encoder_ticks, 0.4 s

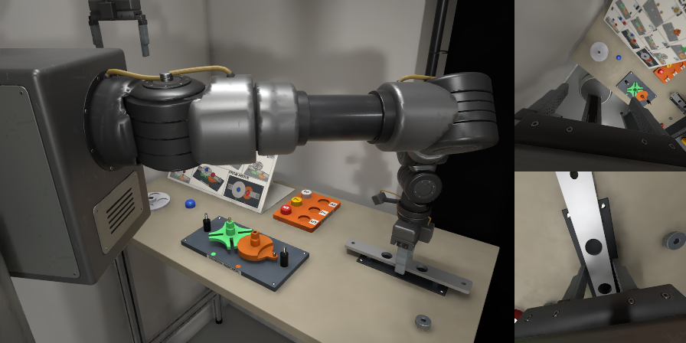R joints 94 78 -126 83 -58 5 -147, 373 -653 24, 0 0 -100, 89 -46 0, 45. L joints 140 -6 -126 69 -75 61 156, 539 50 470, 0 0 -100, 0 -100 0, 110. Torso joints 817. Base. Camera -363 -446 586, 89 16 -42, 17 -99 -2
3114,2938,614,2990,1390,2100,377,45,3646,1985,614,2831,1197,2739,3819,110,817,0,0,2048

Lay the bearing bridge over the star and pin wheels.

3117,2939,615,2994,1386,2099,378,0,3646,1985,614,2831,1197,2739,3819,110,817,0,0,2048
